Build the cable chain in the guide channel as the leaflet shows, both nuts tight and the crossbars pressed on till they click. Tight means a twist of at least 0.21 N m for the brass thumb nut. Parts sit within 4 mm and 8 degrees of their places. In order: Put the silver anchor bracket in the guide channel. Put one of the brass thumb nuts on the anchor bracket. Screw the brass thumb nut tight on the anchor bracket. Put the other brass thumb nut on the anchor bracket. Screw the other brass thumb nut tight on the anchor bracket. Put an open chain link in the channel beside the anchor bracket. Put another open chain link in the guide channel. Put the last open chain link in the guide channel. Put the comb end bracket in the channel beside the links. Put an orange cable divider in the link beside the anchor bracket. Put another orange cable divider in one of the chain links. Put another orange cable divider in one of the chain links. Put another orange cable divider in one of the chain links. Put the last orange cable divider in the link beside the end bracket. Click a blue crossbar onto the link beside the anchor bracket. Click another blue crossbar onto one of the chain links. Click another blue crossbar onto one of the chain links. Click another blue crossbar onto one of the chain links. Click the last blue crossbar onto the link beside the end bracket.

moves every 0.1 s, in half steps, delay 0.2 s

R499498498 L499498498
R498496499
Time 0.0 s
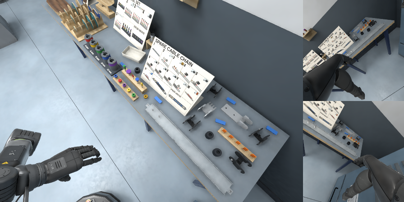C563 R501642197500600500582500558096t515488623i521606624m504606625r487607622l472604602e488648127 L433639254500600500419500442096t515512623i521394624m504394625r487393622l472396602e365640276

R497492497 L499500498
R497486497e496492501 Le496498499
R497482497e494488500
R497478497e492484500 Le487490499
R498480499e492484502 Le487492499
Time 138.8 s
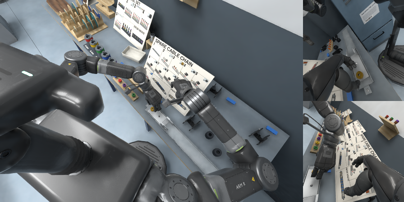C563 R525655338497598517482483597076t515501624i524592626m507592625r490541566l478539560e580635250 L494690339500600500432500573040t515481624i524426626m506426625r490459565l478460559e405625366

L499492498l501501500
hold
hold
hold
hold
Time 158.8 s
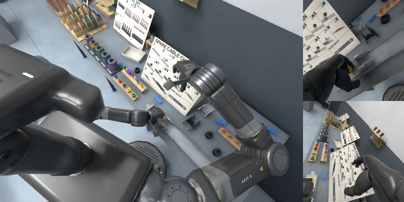C563 R524624338497598517482483597076t515501624i524592626m507592625r490541566l478539560e581621262 L500698318500600500424500435025t515480624i515424626m506456574r490460566l478461560e408674324

L475500536e471484523
L487500543
L503500541i498495501
L519500530i498492501
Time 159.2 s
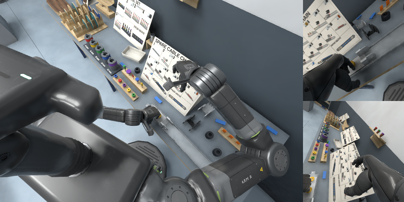C563 R524624338497598517482483597076t515501624i524592626m507592625r490541566l478539560e581620262 L494698322500600500424500435020t515480624i517433624m506456574r490460566l478461560e402671328

L528500513i498491501
L536498494i499491501
L533498478
L526498466i500497501
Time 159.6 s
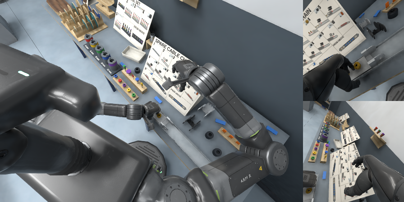C563 R524624338497599517482483597076t515501624i524592626m507592625r490541566l478539560e581620262 L498698327500600500425500434023t515480624i514427625m506456574r490460566l478461560e406671329

L510498462i501502500
L496498462i501505500
L482498472i501507500
L469498486i501507500
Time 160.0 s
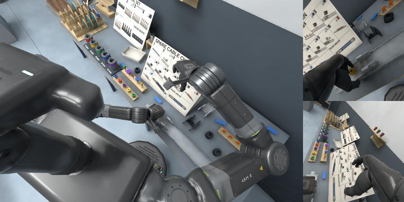C563 R524624338497598517482483597076t515501624i524592626m507592625r490541566l478539560e581620262 L502698321500600500424500435027t515480624i514419626m506456574r490460566l478461560e410673325

L464498506i501506499
L467500524i500504499e465488518
L475500536
L489500542
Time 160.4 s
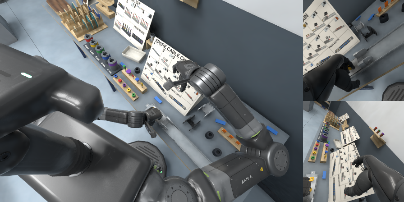C563 R524624338497598517482483597076t515501624i524592626m507592625r490541566l478539560e581620262 L497698319500600500424500435022t515480624i516429625m506456574r490460566l478461560e404673326

L504500538i498495501
L520500528i498493501
L528500513i498491501
L534498497i499491501
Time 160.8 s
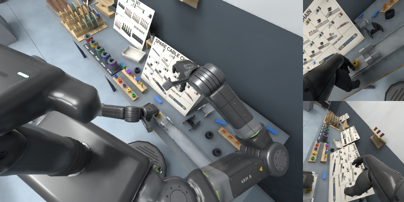C563 R524624338497598517482483597076t515501624i524592626m507592625r490541566l478539560e581620262 L495698326500600500424500435020t515480624i515433625m506456574r490460566l478461560e402671329

L534498480i500493501
L528498465i501497500
L512498459i502502500
L495498460i501505500
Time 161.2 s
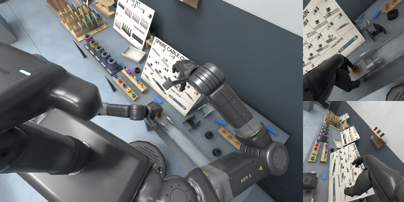C563 R524624338497599517482483597076t515501624i524592626m507592625r490541566l478539560e581620262 L501699325500600500425500434026t515480624i513421626m506456574r490460566l478461560e409672327

L479498470i501506500
L470498488i500505500e478500502
L467498507i500504499
L467498524
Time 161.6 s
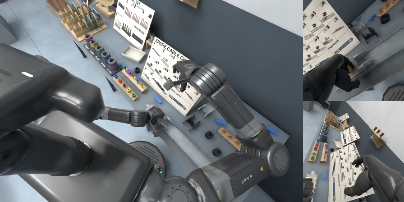C563 R524624338497598517482483597076t515501624i524592626m507592625r490541566l478539560e581620262 L500699318500600500424500435024t515480624i515425626m506456574r490460566l478461560e407673325

L475500536
L489500542
L505500540i498495501
L521500530i498493501
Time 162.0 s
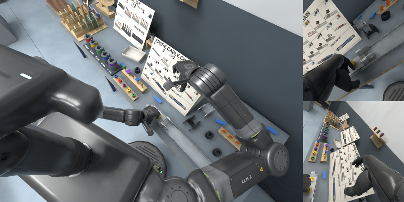C563 R524624338497598517482483597076t515501624i524592626m507592625r490541566l478539560e581621262 L494698322500600500424500435021t515480624i516432624m506456574r490460566l478461560e401671328

L523500516i498491502
L516498506i499492501
Li500494501
Li501499500
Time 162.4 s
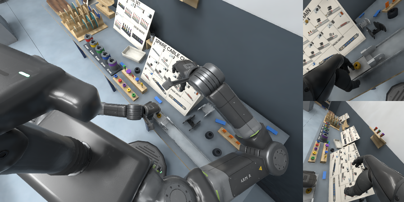C563 R524624338497599517482483597076t515501624i524592626m507592625r490541566l478539560e581621262 L497699327500600500424500435023t515480624i514426626m506456574r490460566l478461560e404671329

Li501502500
Li500504499
Li500504499
hold
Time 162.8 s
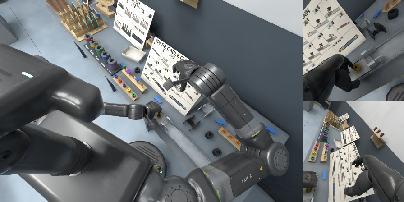C563 R524624338497598517482483597076t515501624i524592626m507592625r490541566l478539560e581621262 L498699327500600500424500435024t515480624i515425625m506456574r490460566l478461560e404671329

Li501503500
L499500496
hold
Li500503500
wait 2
L512500491i501504500
L522500482
L525498470
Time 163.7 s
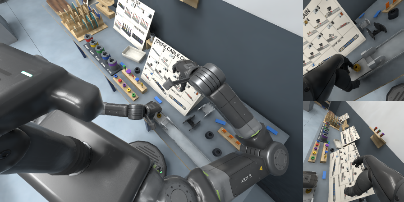C563 R524624338497598517482483597076t515501624i524592626m507592625r490541566l478539560e581621262 L498699327500600500424500435024t515480624i514425626m506456574r490460566l478461560e405671329

L516498460i502507499
L500500456e511506487
L486500462i501510498
L472498481i501509498
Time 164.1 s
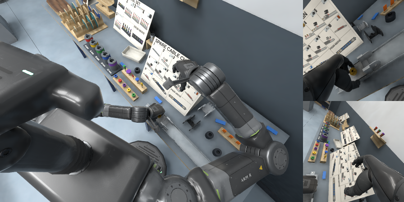C563 R524624338497599517482483597076t515501624i524592626m507592625r490541566l478539560e581620262 L503699322500600500424500435025t515480624i515423626m506456574r490460566l478461560e410673326

L466498499i499500500
L465500518i499496501
L473498528i499495501
L484498540
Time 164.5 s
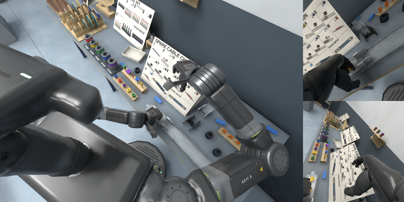C563 R524624338497598517482483597076t515501624i524592626m507592625r490541566l478539560e581620262 L497699318500600500424500435021t515480624i516431625m506456574r490460566l478461560e404673326

L499500542i499493501
L513500534i498491501
L526500520i498489501
L534500501i499490501
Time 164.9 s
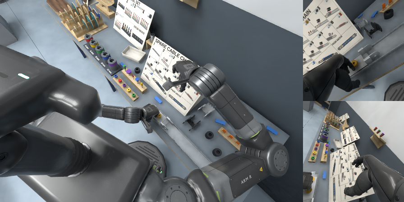C563 R524624338497598517482483597076t515501624i524592626m507592625r490541566l478539560e581621262 L494699325500600500424500435020t515480624i516433624m506456574r490460566l478461560e402671329

L536498486i500493501
L527498472e533506493
L517498462i501502500
L500498463i501504500
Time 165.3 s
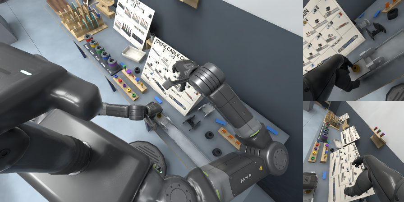C563 R524624338497599517482483597076t515501624i524592626m507592625r490541566l478539560e581621262 L501699325500600500424500435026t515480624i514420626m506456574r490460566l478461560e408672328

L489498466i501506500
L488498480i501506499
hold
hold
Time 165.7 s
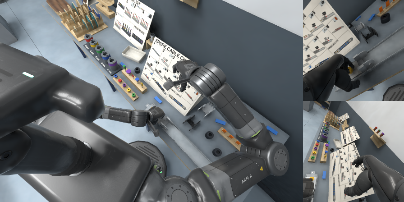C563 R524624338497598517482483597076t515501624i524592626m507592625r490541566l478539560e581621262 L501699318500600500424500435025t515480624i515424626m506456574r490460566l478461560e409673325

hold
L498498501
L494500500
L488500501
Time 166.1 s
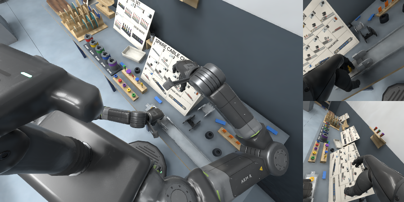C563 R524624338497598517482483597076t515501624i524592626m507592625r490541566l478539560e581621262 L501699318500600500424500435024t515480624i516426625m506456574r490460566l478461560e409673325

L487500504
L487500504
L485500506
L484500509i498501500
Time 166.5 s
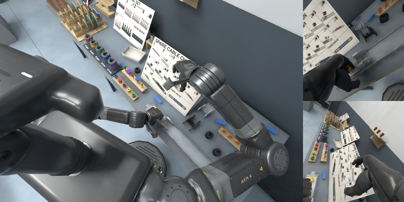C563 R524624338497598517482483597076t515501624i524592626m507592625r490541566l478539560e581621262 L499699318501600500424500435024t515480624i516426625m506456574r490460566l478461560e407673325

L484500509
L484500511
L485500514i497498501
L488500516
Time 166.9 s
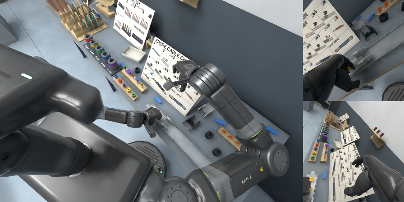C563 R524624338497598517482483597076t515501624i524592626m507592625r490541566l478539560e581621262 L497699318501600500424500435022t515480624i516429625m506456574r490460566l478461560e404673326

L490500517i498495501
L492500517i498494500
L495500518i498493500
L497500518i498491500
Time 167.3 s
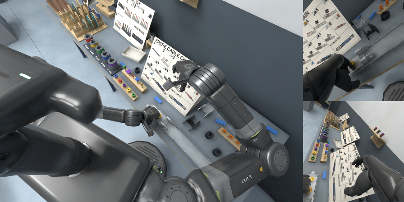C563 R524624338497598517482483597076t515501624i524592626m507592625r490541566l478539560e581621262 L495699320500600500424500435021t515480624i515431625m506456574r490460566l478461560e402672327

L498500517i499490501
L502500516i499489501
L505500517i499489501
L500500500i499489501
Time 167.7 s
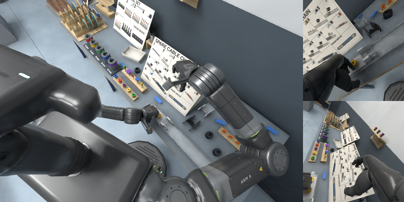C563 R524624338497598517482483597076t515501624i524592626m507592625r490541566l478539560e581621262 L494699323500600500424500435021t515480624i514431625m506456574r490460566l478461560e401671328

Li500489501
hold
Li501496500
hold
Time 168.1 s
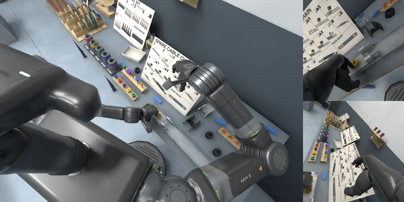C563 R524624338497599517482483597076t515501624i524592626m507592625r490541566l478539560e581621262 L493699324500600500425500434025t515480624i513423626m506456574r490460566l478461560e401671327

Li502498500
hold
L504498501i502499500
L505498505i502499500
L507496509i502499500
L507496511i502498500
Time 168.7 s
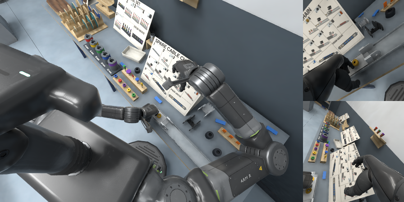C563 R524624338497598517482483597076t515501624i524592626m507592625r490541566l478539560e581621262 L494699324500600500425500434024t515480624i515425625m506456574r490460566l478461560e401671328

L509496510i501498500
L510498508
L512498507
L514498505i500497501
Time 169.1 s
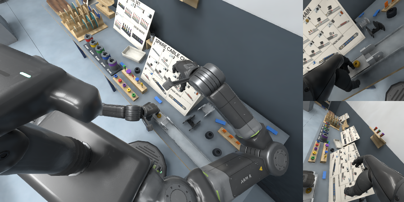C563 R524624338497598517482483597076t515501624i524592626m507592625r490541566l478539560e581621262 L495699326500600500424500435023t515480624i516427625m506456574r490460566l478461560e402671329

L513498503
L512498499
L513498496
L513498494
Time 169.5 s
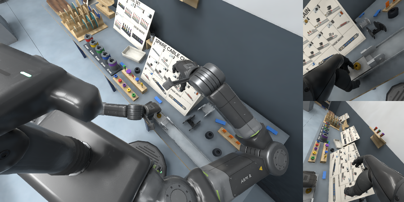C563 R524624338497599517482483597076t515501624i524592626m507592625r490541566l478539560e581621262 L497699327500600500425500434024t515480624i515425626m506456574r490460566l478461560e404671329

L512498492
L512496491i500502500
L511496487
L508498485i500504499
